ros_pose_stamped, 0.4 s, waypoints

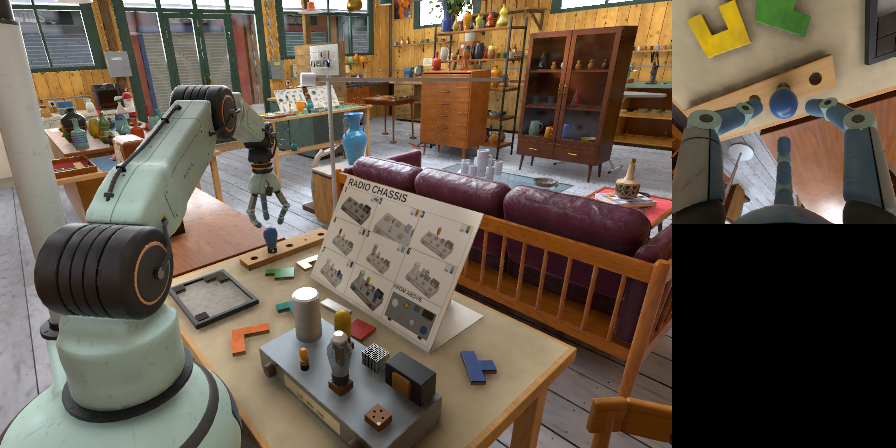R 468 477 126, -1 -1 -100, -64 77 0, 55, tips 0 -36 146, 31 18 146, -31 18 147. Base. Camera -53 -546 565, 56 74 -38, 78 -62 -5
pose: {position: {x: 0.4681, y: 0.4771, z: 0.1257}, orientation: {x: 0.343, y: -0.940, z: 0.001, w: 0.005}}
gripper: {position: 0.0555}
thumb: {thumb_x: 0.0000, thumb_y: -0.0359, thumb_z: 0.1462}
index: {index_x: 0.0312, index_y: 0.0180, index_z: 0.1462}
middle: {middle_x: -0.0306, middle_y: 0.0177, middle_z: 0.1468}
base: {forward: 0.0000, left: 0.0000, turn_left: 0.000}

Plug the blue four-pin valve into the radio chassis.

pose: {position: {x: 0.4684, y: 0.4749, z: 0.0800}, orientation: {x: 0.342, y: -0.940, z: 0.001, w: 0.005}}
gripper: {position: 0.0556}
thumb: {thumb_x: 0.0000, thumb_y: -0.0366, thumb_z: 0.1461}
index: {index_x: 0.0314, index_y: 0.0184, index_z: 0.1461}
middle: {middle_x: -0.0306, middle_y: 0.0176, middle_z: 0.1468}
base: {forward: 0.0001, left: 0.0002, turn_left: 0.000}
